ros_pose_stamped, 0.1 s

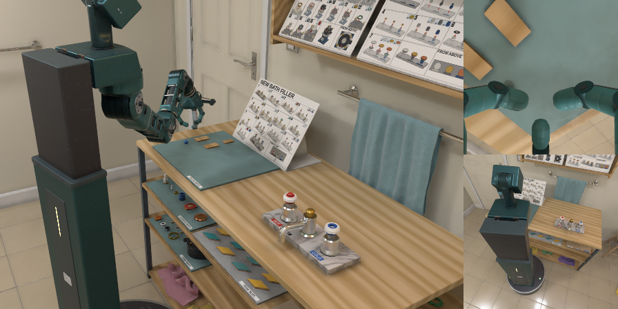R 583 260 115, -1 -1 -100, -100 -7 1, 28, tips 0 -22 136, 19 11 136, -20 11 137. Base. Camera -701 -1206 899, 65 63 -42, 70 -72 1
pose: {position: {x: 0.5835, y: 0.2603, z: 0.1146}, orientation: {x: 0.733, y: -0.680, z: -0.001, w: 0.004}}
gripper: {position: 0.0283}
thumb: {thumb_x: 0.0000, thumb_y: -0.0223, thumb_z: 0.1361}
index: {index_x: 0.0194, index_y: 0.0112, index_z: 0.1362}
middle: {middle_x: -0.0195, middle_y: 0.0113, middle_z: 0.1365}
base: {forward: 0.0000, left: 0.0000, turn_left: 0.000}

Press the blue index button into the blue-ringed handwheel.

pose: {position: {x: 0.5990, y: 0.3052, z: 0.0993}, orientation: {x: 0.763, y: -0.646, z: 0.002, w: 0.001}}
gripper: {position: 0.0284}
thumb: {thumb_x: 0.0000, thumb_y: -0.0225, thumb_z: 0.1361}
index: {index_x: 0.0188, index_y: 0.0107, index_z: 0.1361}
middle: {middle_x: -0.0191, middle_y: 0.0109, middle_z: 0.1358}
